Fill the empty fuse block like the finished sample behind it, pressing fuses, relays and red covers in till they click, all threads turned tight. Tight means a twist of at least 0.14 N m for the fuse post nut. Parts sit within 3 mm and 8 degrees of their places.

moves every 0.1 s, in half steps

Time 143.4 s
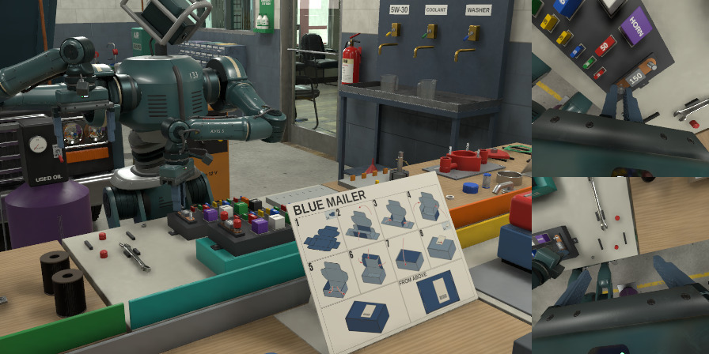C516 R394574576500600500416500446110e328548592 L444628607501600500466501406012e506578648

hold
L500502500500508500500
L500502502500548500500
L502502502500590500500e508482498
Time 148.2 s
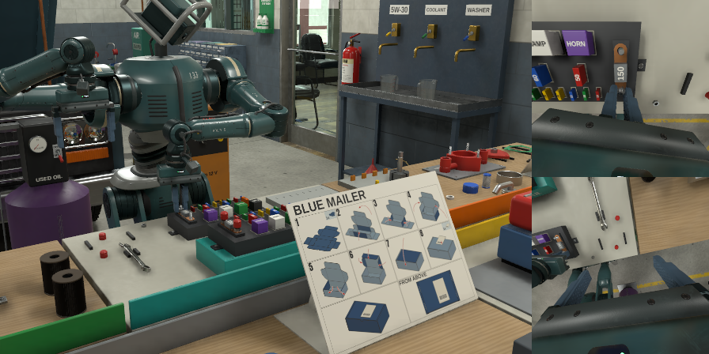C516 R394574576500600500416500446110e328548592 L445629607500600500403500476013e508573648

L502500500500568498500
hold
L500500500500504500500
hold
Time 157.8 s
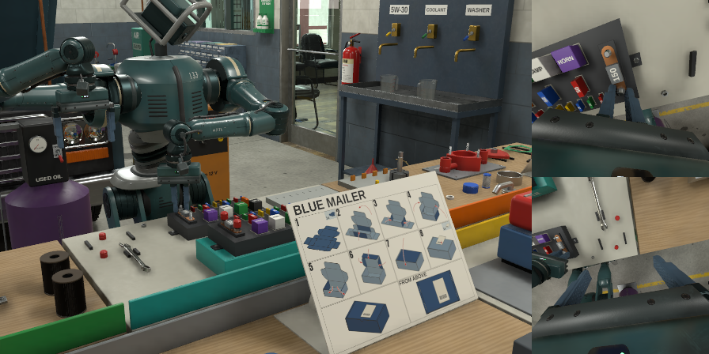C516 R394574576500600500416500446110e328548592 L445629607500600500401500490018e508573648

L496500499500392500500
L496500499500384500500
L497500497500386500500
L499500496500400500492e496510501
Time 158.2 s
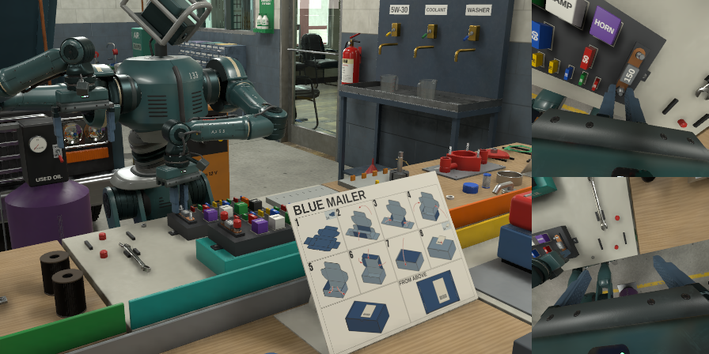C516 R394574576500600500416500446110e328548592 L445629607500600500431500427018e507576648

L500500500500480500500
L500500502500564500500
L502500502500606500500
L502500502498614500500
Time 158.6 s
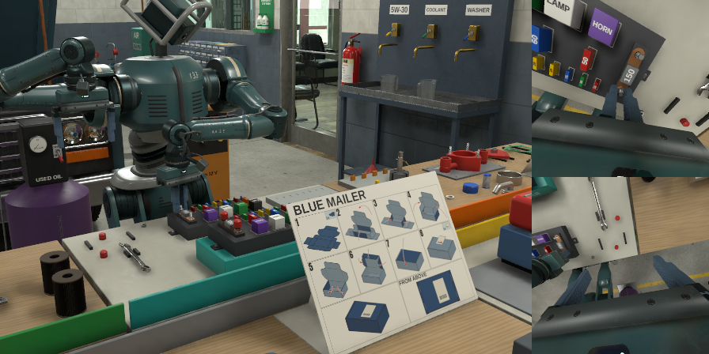C516 R394574576500600500416500446110e328548592 L445629607500600501422501437012e507575648

L502500502498616500500e508478498
L504498501500610500500
L502498502500568500500
L500498500500526500500
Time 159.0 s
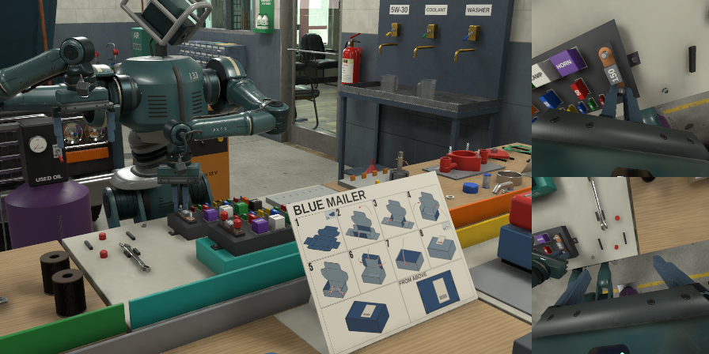C516 R394574576500600500416500446110e328548592 L445629607500600500400500504012e509571648

L500498500
hold
hold
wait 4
L498496500500452500505
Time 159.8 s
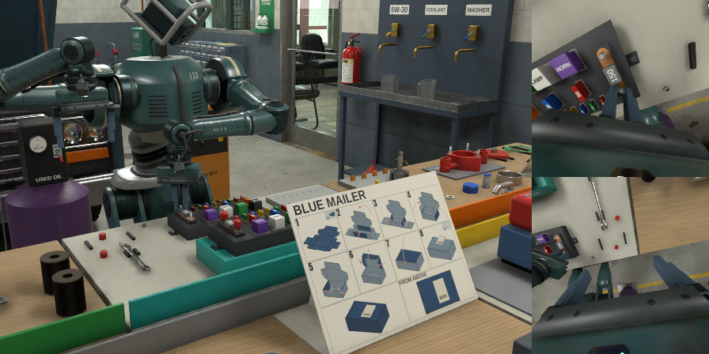C516 R394574576500600500416500446110e328548592 L445629607500600500400500506012e508571648

L496496501500404500500
L496498499500386500500
L496502499500384500500e492514500
L497502497500384500500
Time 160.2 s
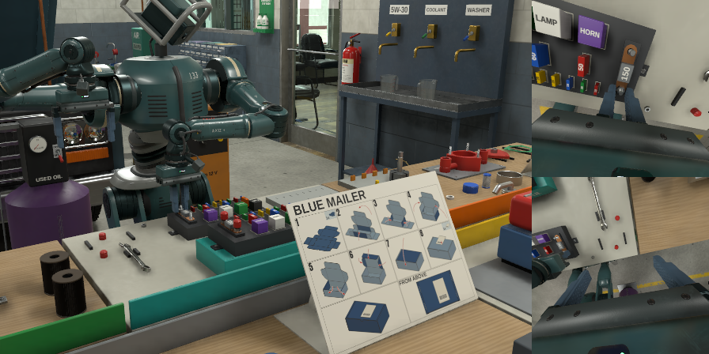C516 R394574576500600500416500446110e328548592 L445629607500600500424500435017e507575648

L497500497500400500493
L500500500500480500500
L502500502500566500500
L502500502500606500500e505480497
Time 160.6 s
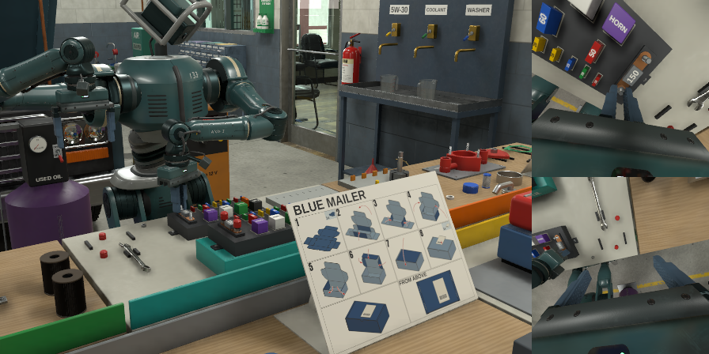C516 R394574576500600500416500446110e328548592 L444629607500600500444500417013e507576648

L504500501500614500500
L504500501500616500497
L504500499500600500505
L500500498500522500500e502488498
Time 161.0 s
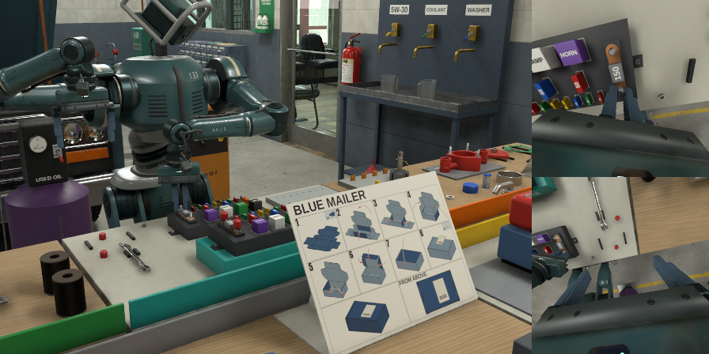C516 R394574576500600500416500446110e328548592 L445629607500600500401500484012e508572648

L498500498500436500500
L496500499500392500500
L498500498500386500500
L498500498500386500500
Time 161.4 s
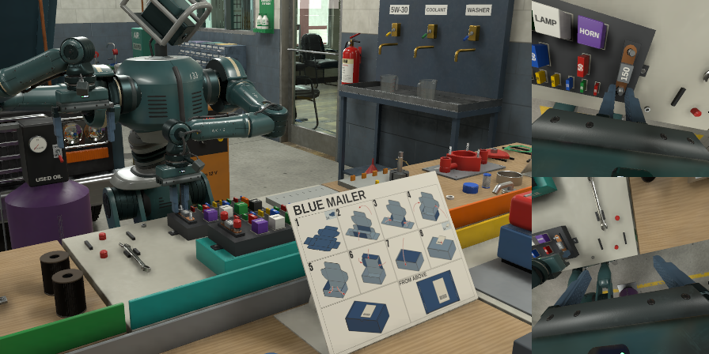C516 R394574576500600500416500446110e328548592 L445629607500600500424501435018e507574648

L497500497500400500492
L498500500500478500500
L500500502500564500500e503482497
L502500502500608500500
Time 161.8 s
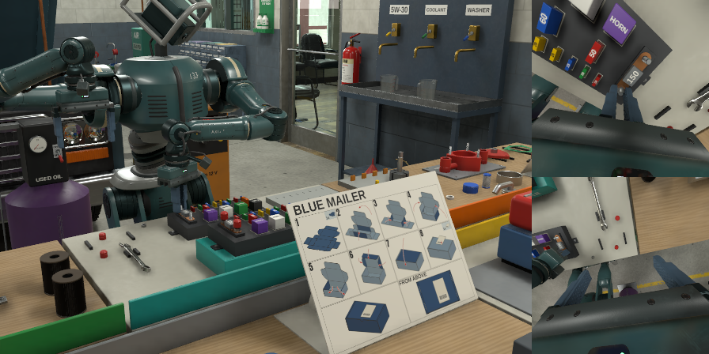C516 R394574576500600500416500446110e328548592 L445629607500600500437501422013e507575648

L502500502500616500500
L502500502500616500500
L504500501500604500505
L502500500500552500500
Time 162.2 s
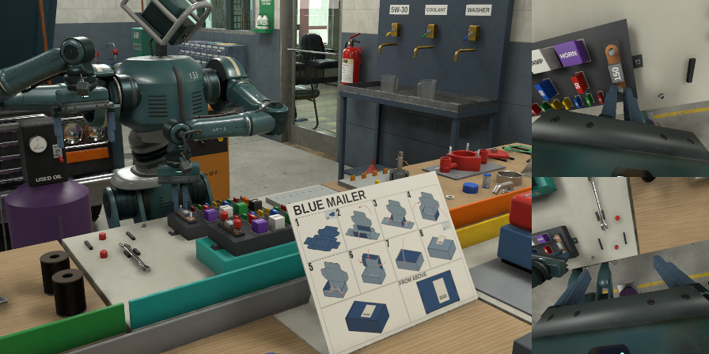C516 R394574576500600500416500446110e328548592 L445629607500600500400500494014e508572648

L500500500500496500500
L498500500500468500500
L498500500500462500500e500498500
L498500500500460500500
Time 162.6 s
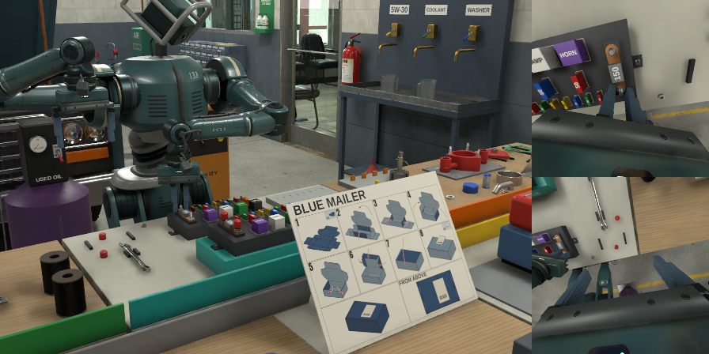C516 R394574576500600500416500446110e328548592 L445629607500600500402500481017e508572648

L500500498500456500500
L498500498500430500500
L498500498500402500500
L497500497500388500500
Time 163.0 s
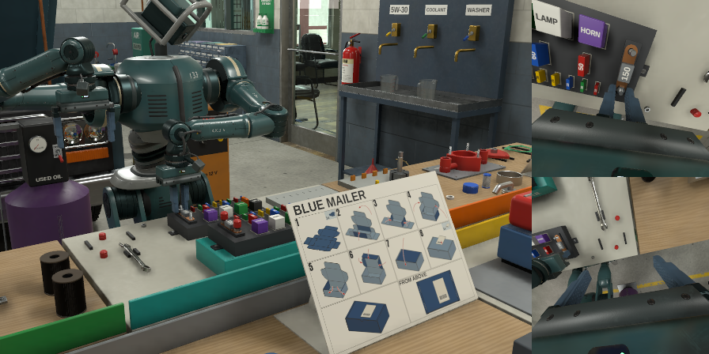C516 R394574576500600500416500446110e328548592 L445629607500600500418501443017e507575648

L497500497500402500493e494510499
L500500500500480500500
L502500502500564500500
L502500502500608500500
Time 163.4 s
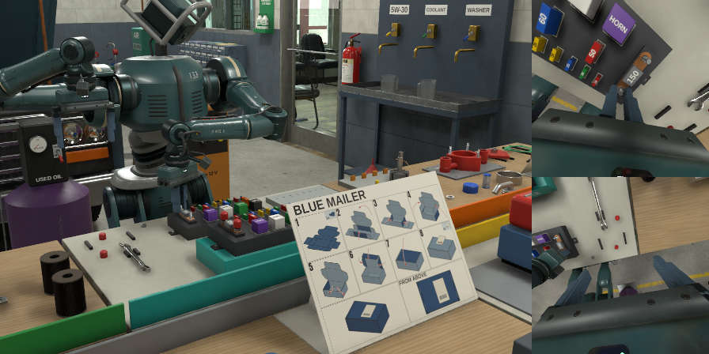C516 R394574576500600500416500446110e328548592 L444629607500600500445501417013e507575648

L502500502500614500500
L504500501498616500497e508478498
L504500499498600500505
L500498500500520500500
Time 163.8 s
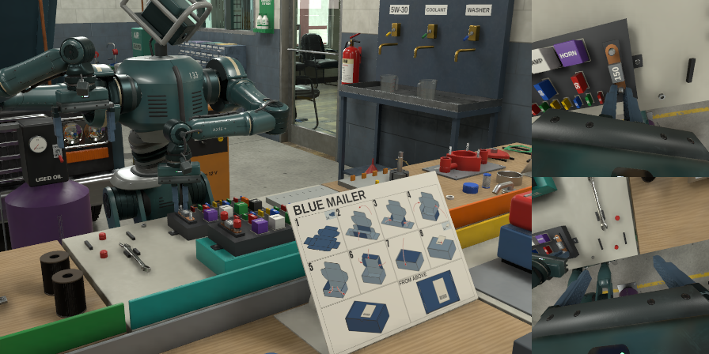C516 R394574576500600500416500446110e328548592 L445629607500600500401500485012e508571648

L498498498500434500500
L496500499500392500500
L498502498500386500500
L498502498502386500500e494510499
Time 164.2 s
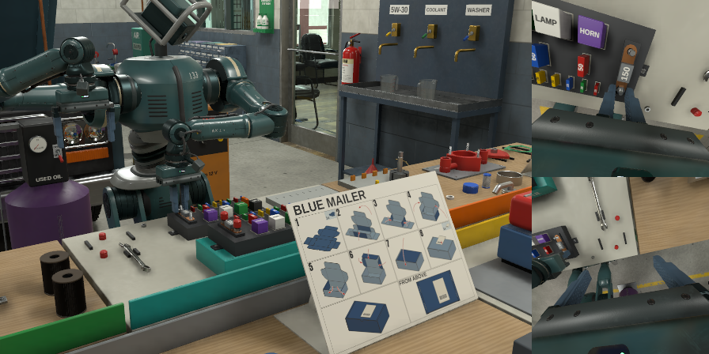C516 R394574576500600500416500446110e328548592 L445629607500600500424500435018e507575648

L497500497500400500492
L498500500500480500500
L500500502500564500500
L500500502500606500500
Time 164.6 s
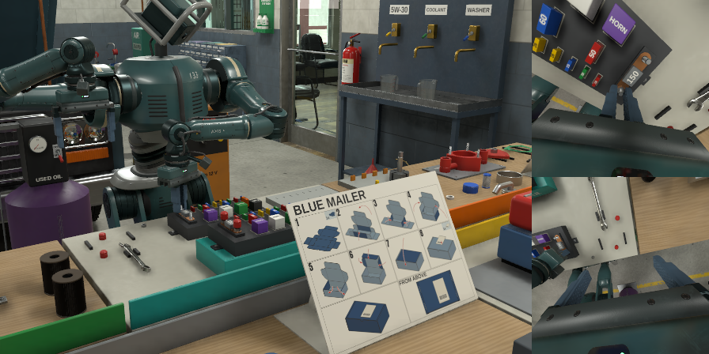C516 R394574576500600500416500446110e328548592 L445629607501600500437501423013e507575648

L502500502500614500500
L502500502500616500500e506482499
L502500502500608500500
L502500502500570500500
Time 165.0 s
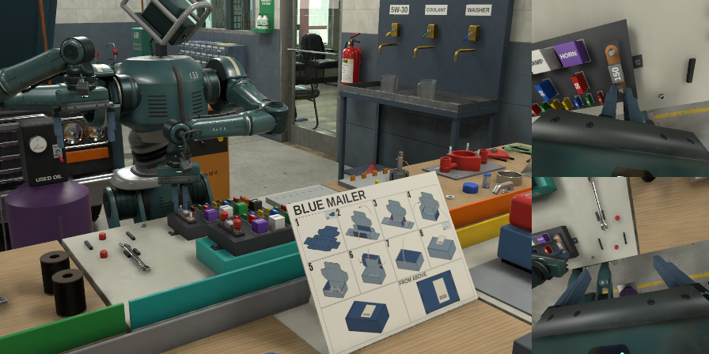C516 R394574576500600500416500446110e328548592 L445629607501600500400501495012e508572648

hold
hold
hold
L498500500500452500505
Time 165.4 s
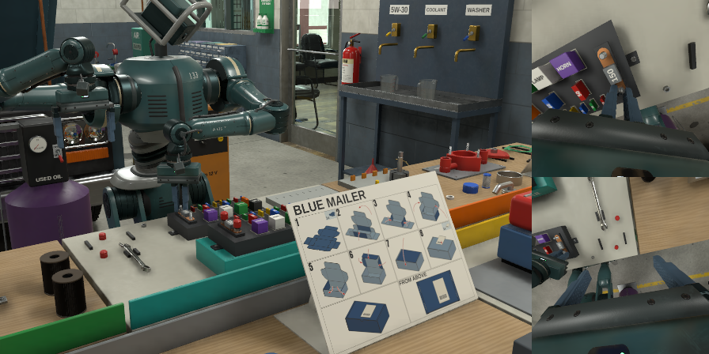C516 R394574576500600500416500446110e328548592 L445629607501600500400501506012e508571648

L496500499500406500500e496506499
L496500499500386500500
L497498497500384500500
L497500497500384502500
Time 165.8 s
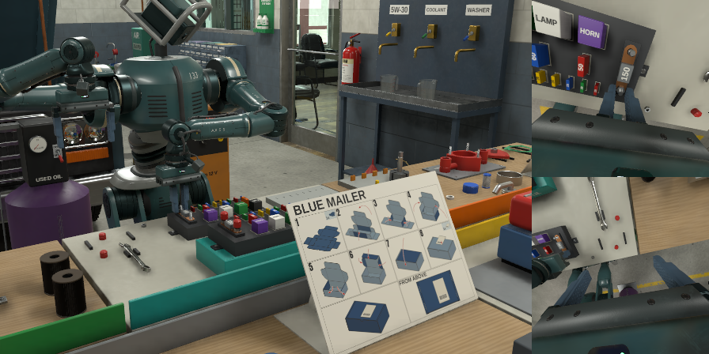C516 R394574576500600500416500446110e328548592 L445629607501600500424501435017e507574648

L497500497500400500493
L500500500500478500500
L500500502498564500500e506484499
L501500504500608500500
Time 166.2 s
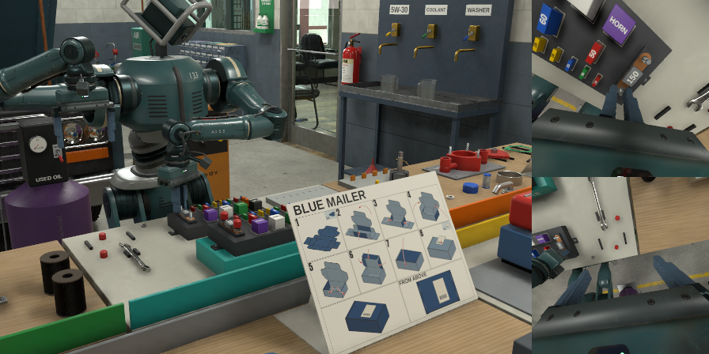C516 R394574576500600500416500446110e328548592 L445629607500600500437500422013e507575648

L503500503500616500497
L502500502500616500500
L502500502500600500505
L500500500500522500500
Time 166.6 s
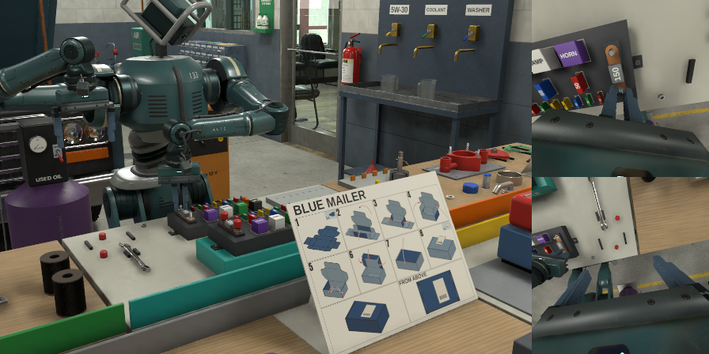C516 R394574576500600500416500446110e328548592 L445629607500600500400500492014e508572648

L498500500500436500500e498500498
L498500498500392500500
L497500497500384500500
L497500497500384500500
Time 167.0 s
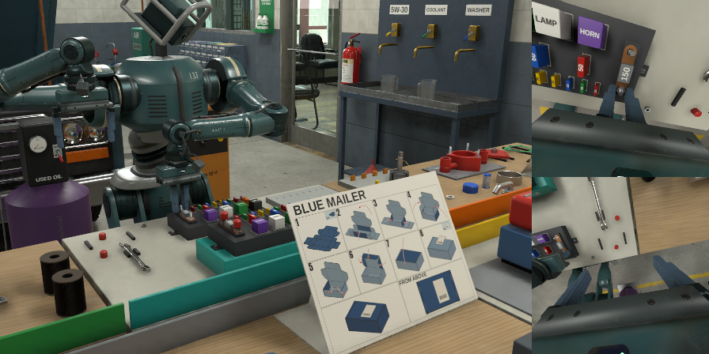C516 R394574576500600500416500446110e328548592 L445629607500600500424500435018e507574648

L498500498500400500492
L498500500500480500500
L500500502500564500500
L502500502500608500500e508478498
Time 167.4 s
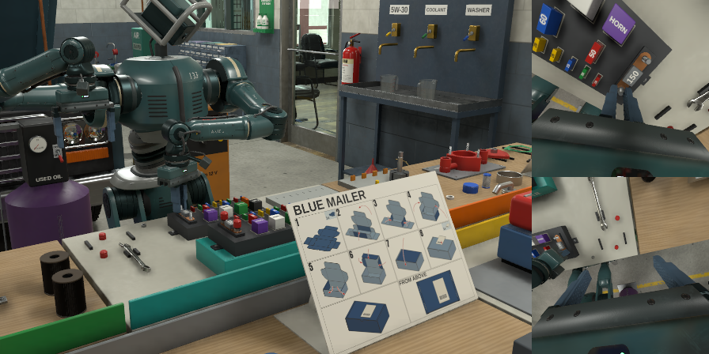C516 R394574576500600500416500446110e328548592 L445629607501600500437500423013e507575648

L502500502500614500500
L502500502500616500500
L502500502500600500505
L500500500500520500500
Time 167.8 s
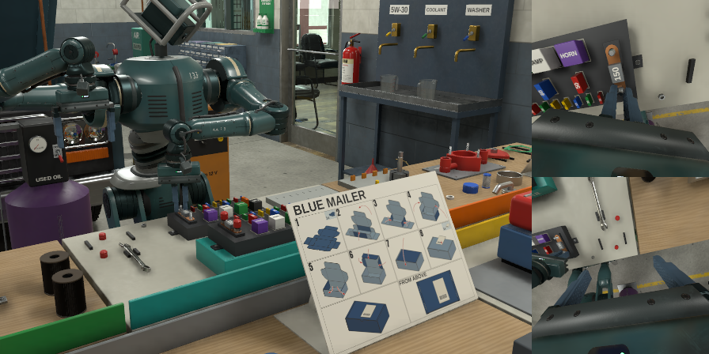C516 R394574576500600500416500446110e328548592 L445629607500600500400500492012e508572648

L498500500500436500500e496504499
L496500499500394500500
L495500497500386500500
L495500497500384502500e494516501
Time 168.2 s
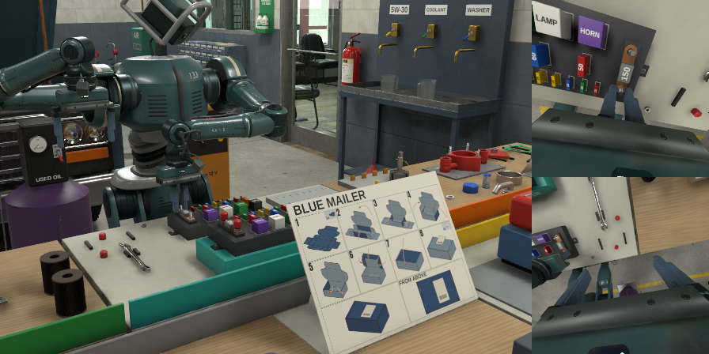C516 R394574576500600500416500446110e328548592 L445629607501600500424501435017e507574648

L497500497500400502492
L500500500500478500500
L500500502500564500500
L502500502500608500500
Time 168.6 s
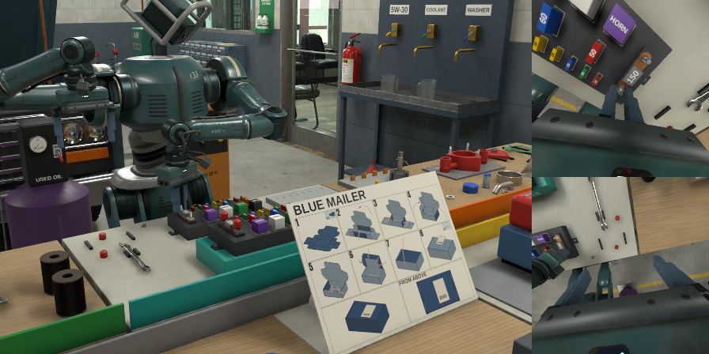C516 R394574576500600500416500446110e328548592 L445629607500600500437501422014e507575648

L502500502500616500500e508480498
L504500501500616500500
L504500499500600500510
L500500500500520500504
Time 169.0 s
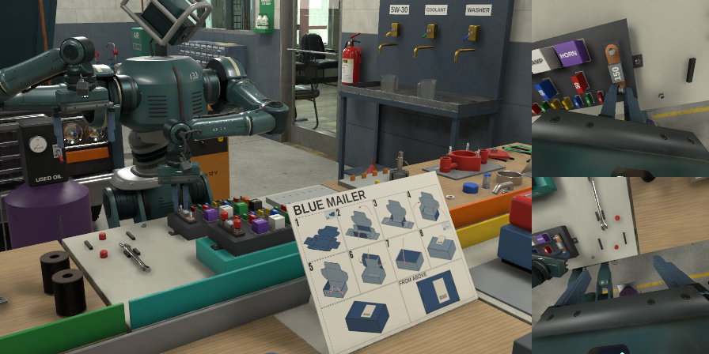C516 R394574576500600500416500446110e328548592 L445629607500600500400500493016e508572648

L498500498500434500500e498504500
L496500499500392500500
L497500497500384500500
L498500498500384500500
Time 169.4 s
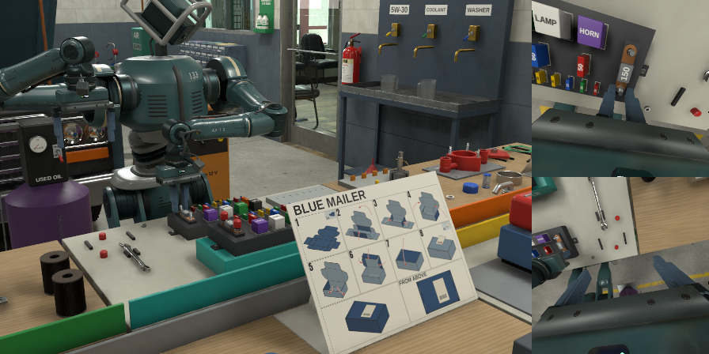C516 R394574576500600500416500446110e328548592 L445629607500600500424500435018e507574648

L497500497500400500492
L498500500500478500500e500500500
L500502502500564500500
L501502504500608500500
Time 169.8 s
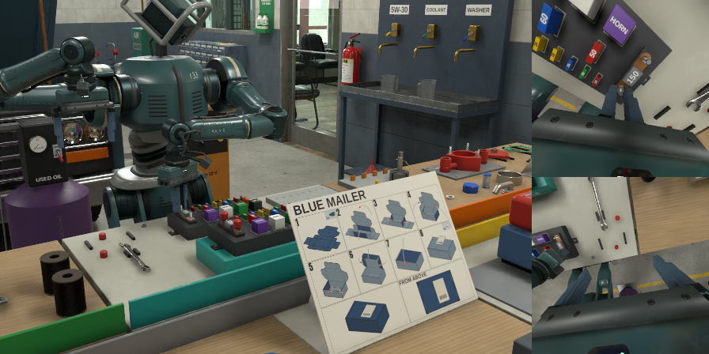C516 R394574576500600500416500446110e328548592 L445629607500600500438501422014e507575648

L503502503500618500496
L502500502500616500500e506482499
L502500502500608500500
L502500502500568500500
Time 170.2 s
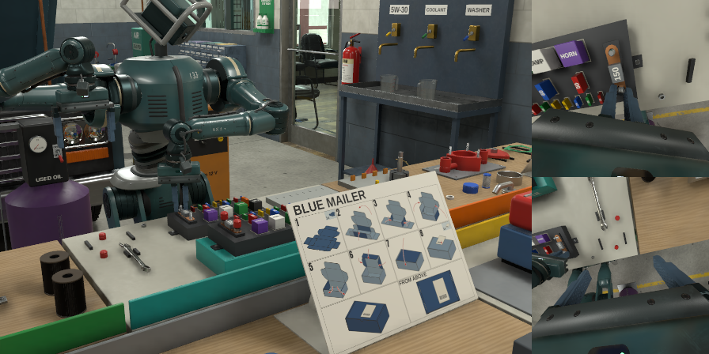C516 R394574576500600500416500446110e328548592 L445629607500600500401500485014e508571648

L500500500500526500500
hold
hold
L498500500500452500510
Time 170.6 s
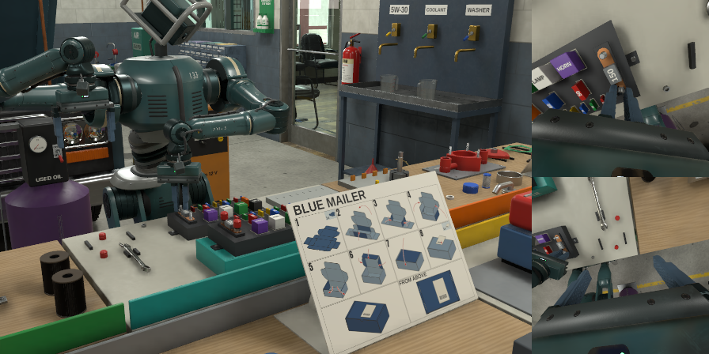C516 R394574576500600500416500446110e328548592 L445629607500600500400500506014e508571648

L496500501500404500504e496506499
L496500499500386500500
L497500497500386500500
L497500497500384500500
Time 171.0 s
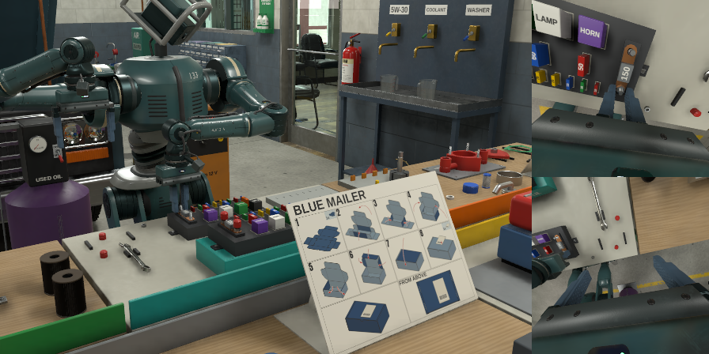C516 R394574576500600500416500446110e328548592 L445629607501600500424500435018e507574648

L497500497500400500492
L500500500500480500500e500500500
L500500502500566500500
L502502502500608500500
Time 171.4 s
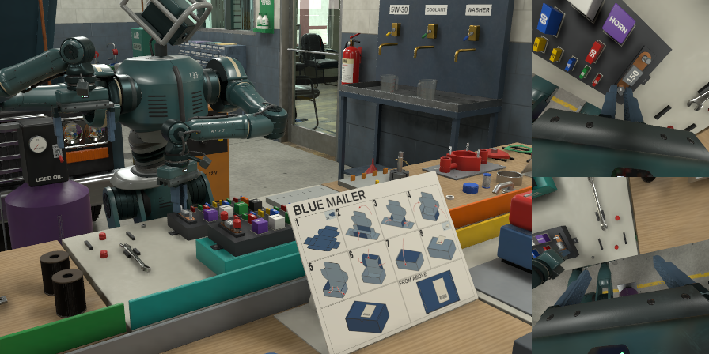C516 R394574576500600500416500446110e328548592 L445629607501600500437501423014e507574648

L502500502500614500500
L504500501500616500500e506482499
L504500499500600500505
L500500500500522500500
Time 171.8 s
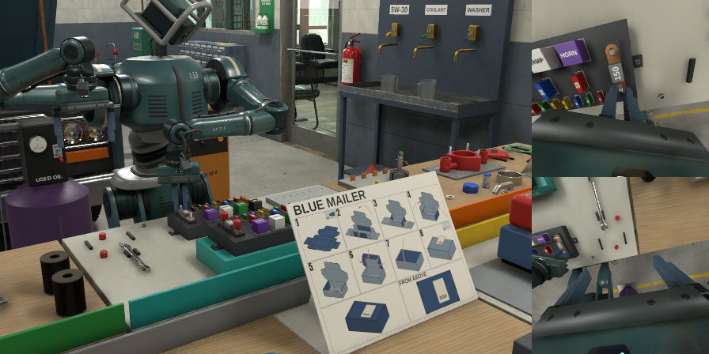C516 R394574576500600500416500446110e328548592 L445629607501600500400501493017e508571648

L498500498500436500500e498506500
L496500499500392500500
L497500497500384500500
L498500498500384500500e494516501
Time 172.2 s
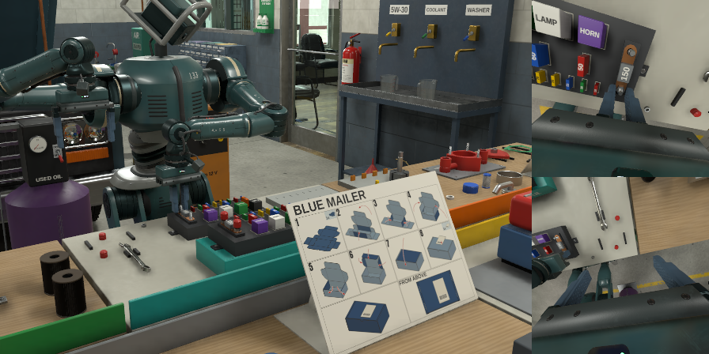C516 R394574576500600500416500446110e328548592 L445629607501600500418501443018e507574648

L497500497500402500492
L500500500500480500500
L501502504500564500500
L502500502500606500500e508480498
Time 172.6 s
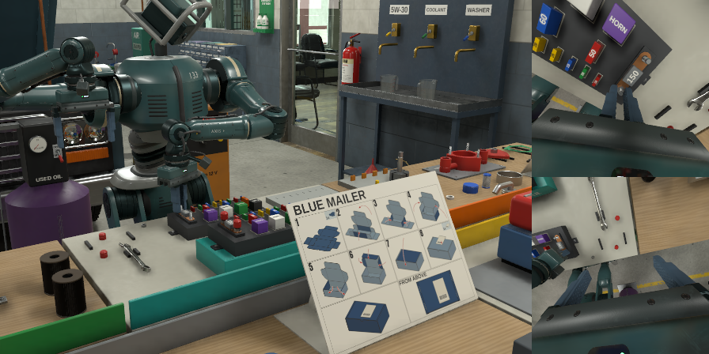C516 R394574576500600500416500446110e328548592 L445629607501600500445501417013e507575648

L502500502500614500500
L504500501500616500500
L504500501500600500505
L500500500500522500500e502492500
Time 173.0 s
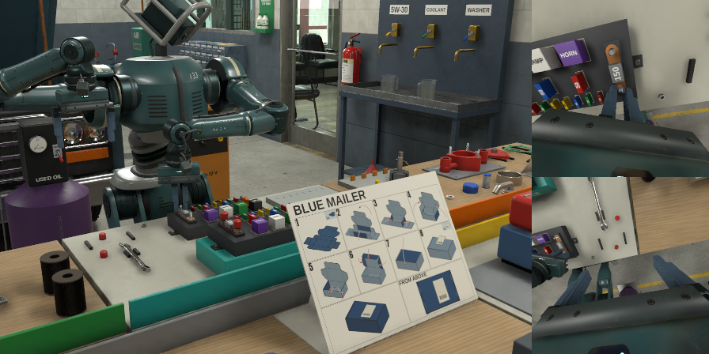C516 R394574576500600500416500446110e328548592 L445629607500600500400500492017e508572648

L498500498500436500500
L496500499500392500500
L496500499500386500500
L497500497500384500500
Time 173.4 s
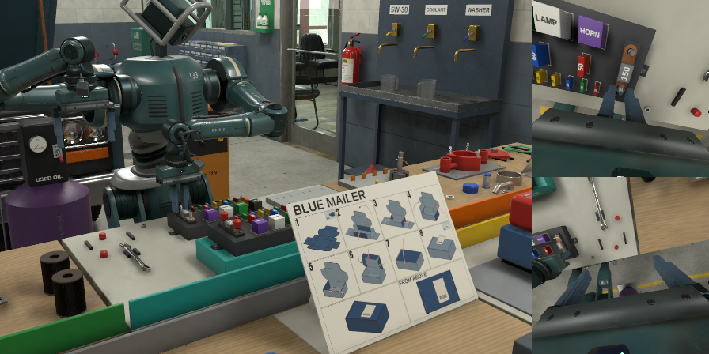C516 R394574576500600500416500446110e328548592 L445629607501600500424501435017e507574648

L497500497500400500492e496510501
L500500500500480500500
L502500502500564500500
L502500502500606500500
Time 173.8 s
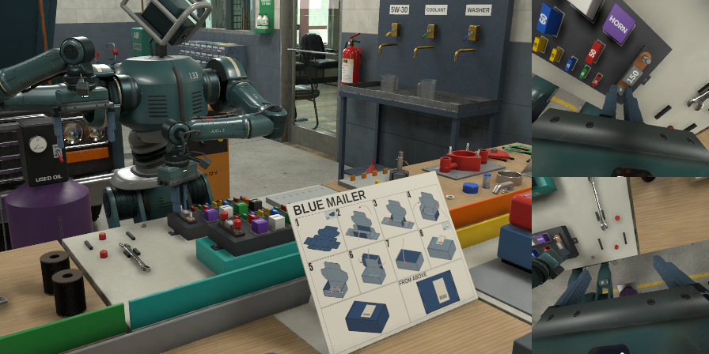C516 R394574576500600500416500446110e328548592 L444629607500600500444501417013e507574648

L502500502500614500500
L504500501500616500500e508482500
L504500499500602500505
L500500500500522500500
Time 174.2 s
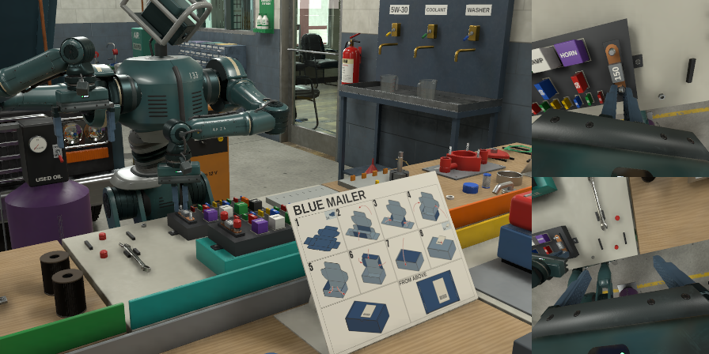C516 R394574576500600500416500446110e328548592 L445629607500600500400500493016e508571648

L498500498500436500500
L496500499500394500500e496510501
L496500499500384500500
L498500498500382500500
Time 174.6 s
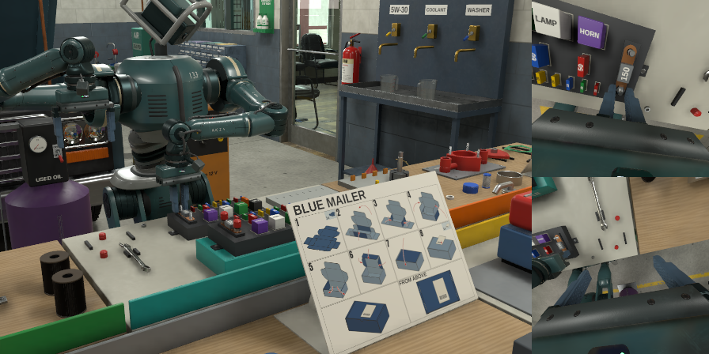C516 R394574576500600500416500446110e328548592 L445629607500600500424500435017e507574648

L497500497500400500493
L500500498500478500500e500496498
L500500502500564500500
L502500502500608500500
